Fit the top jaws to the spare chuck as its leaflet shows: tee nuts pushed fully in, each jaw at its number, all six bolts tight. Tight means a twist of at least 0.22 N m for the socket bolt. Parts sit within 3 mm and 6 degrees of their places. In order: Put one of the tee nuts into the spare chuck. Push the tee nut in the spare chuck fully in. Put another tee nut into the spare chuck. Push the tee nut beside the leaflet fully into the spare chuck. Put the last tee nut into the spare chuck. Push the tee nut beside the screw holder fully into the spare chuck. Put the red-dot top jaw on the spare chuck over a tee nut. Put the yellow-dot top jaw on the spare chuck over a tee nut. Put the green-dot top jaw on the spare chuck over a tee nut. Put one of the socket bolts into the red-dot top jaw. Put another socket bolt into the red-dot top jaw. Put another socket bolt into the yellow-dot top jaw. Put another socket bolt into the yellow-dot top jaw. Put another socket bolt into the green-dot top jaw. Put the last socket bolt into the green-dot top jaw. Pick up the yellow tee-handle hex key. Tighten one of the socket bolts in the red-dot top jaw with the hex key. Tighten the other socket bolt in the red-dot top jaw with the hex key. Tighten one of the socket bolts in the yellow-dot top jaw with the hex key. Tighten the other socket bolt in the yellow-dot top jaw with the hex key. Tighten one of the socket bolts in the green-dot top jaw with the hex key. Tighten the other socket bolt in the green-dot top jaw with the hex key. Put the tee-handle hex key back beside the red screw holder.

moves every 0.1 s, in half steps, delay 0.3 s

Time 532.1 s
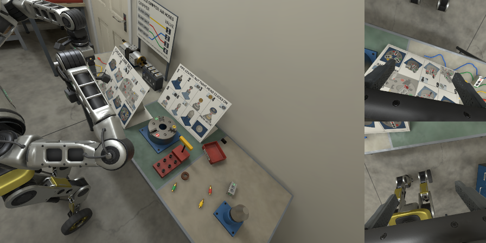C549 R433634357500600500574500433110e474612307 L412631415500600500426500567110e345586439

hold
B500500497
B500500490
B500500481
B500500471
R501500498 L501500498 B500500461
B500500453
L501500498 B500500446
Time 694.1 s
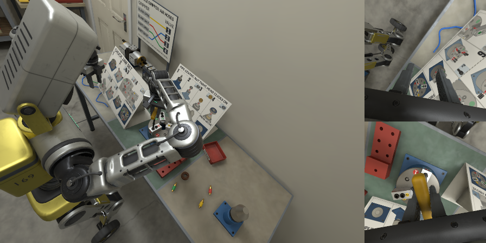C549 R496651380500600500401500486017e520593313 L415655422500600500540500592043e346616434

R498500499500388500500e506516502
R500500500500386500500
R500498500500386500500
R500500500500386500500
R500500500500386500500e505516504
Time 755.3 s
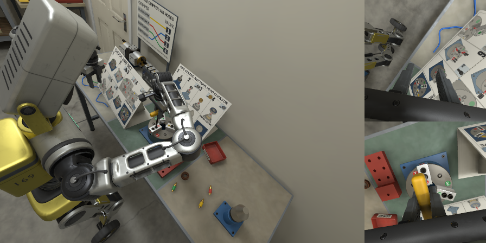C549 R499654384500600500435500576017e523602316 L415655422500600500540500592043e346616434

R508470496501450498500
R515466495500426500500
R520464496499410502500
R524464497500400500500
R527466499500396500500
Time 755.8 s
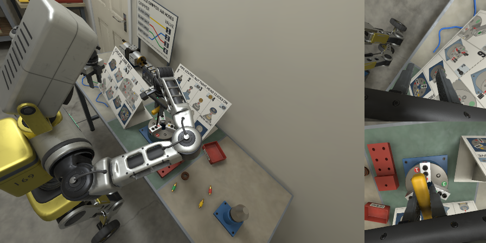C549 R501647383500600500414500551017e523601315 L415655422500600500540500592043e346616434

R528470501500394500500e498494499
R533476502500394500500e495482496
R534480503500394497500e496488499
R537482505501394498500e494486500
R539486507500394500500e496490502
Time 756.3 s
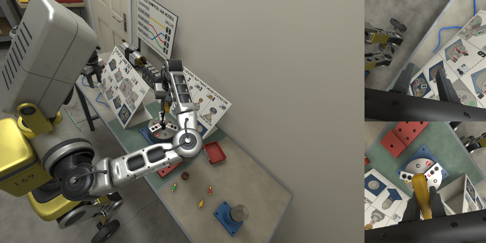C549 R508637383499600500409499458017e523600314 L415655422500600500540500592043e346616434

R539490507500394500500e498500506
R539496507500394500500e496496505
R536502507500394500500e497498503
R530510507501394498500e502508504
R523528507501394498500
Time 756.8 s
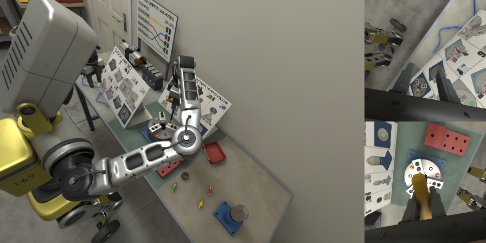C549 R520634384499600500497500400017e522598315 L415655422500600500540500592043e346616434

R516540506498398499500
R508552506498406499500
R502556507500418500500
R499548504500440500500
R499536502500462500500
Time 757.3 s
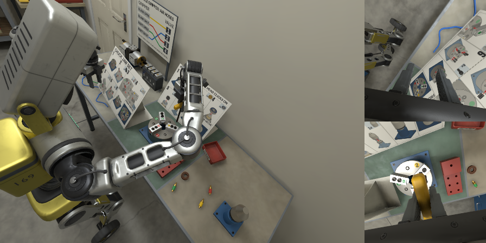C549 R525641386500600500576500435017e524604316 L415655422500600500540500592043e346616434

R499518502500482500500
R500506500500494500500
hold
R500498500
hold
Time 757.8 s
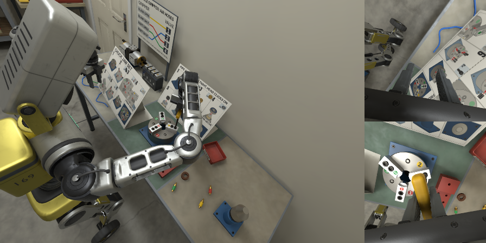C549 R525651387500600500596500471017e525609316 L415655422500600500540500592043e346616434

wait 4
R499502502
R499506502
R500510500
R500510500
hold
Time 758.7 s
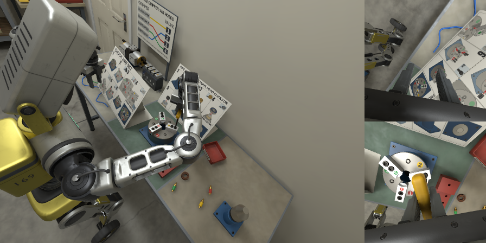C549 R525651387500600500596500471017e525609316 L415655422500600500540500592043e346616434

hold
hold
R500500500502550501500
R500500500502600501500e500490494
R500500500500614500500
R499498502500616500500
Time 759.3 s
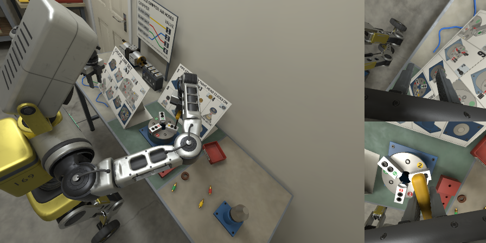C549 R525653387500600500594500466017e525609316 L415655422500600500540500592043e346616434

R500500500500616500500
R500500500502616501500
R498498499502616501500
R498498499500616500500e497486497
R499498502500616500500
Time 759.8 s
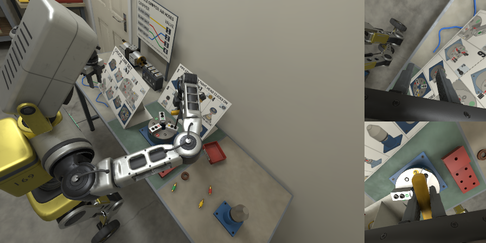C549 R525653387500600500512500401017e525607315 L415655422500600500540500592043e346616434

R499498502500616500500
R500498500500616500500
R500498500500616500500
R500500500500616500500e496486499
R500500500501616498500
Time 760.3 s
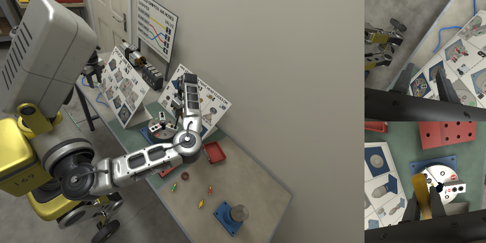C549 R525653387500600500416500445017e524605315 L415655422500600500540500592043e346616434

R500498500501616498500
R500498500500616500500
R500498500500616500500
R500500500500616500500
R500500500500616500500e494484500
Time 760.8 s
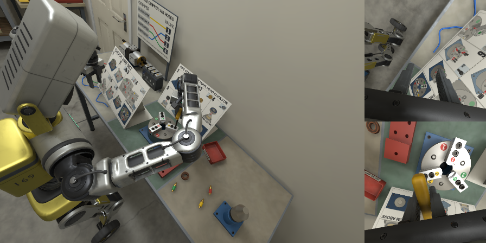C549 R525653387500600500420500560017e523602315 L415655422500600500540500592043e346616434

R500498500500616500500
R499498502500616500500
R500500500500616500500
R500500500500616500500e492482501
R498498499500606500500
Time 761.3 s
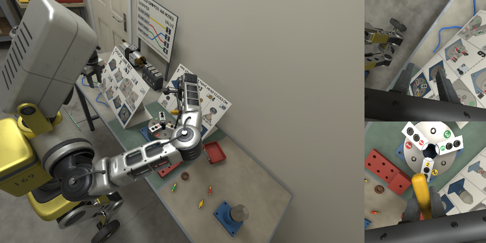C549 R525653387500600500508500600017e522598315 L415655422500600500540500592043e346616434

R497490500500554500500
R500484500500492500500
R500488500500438500500
R500496500500404500500
R500500500500390500500
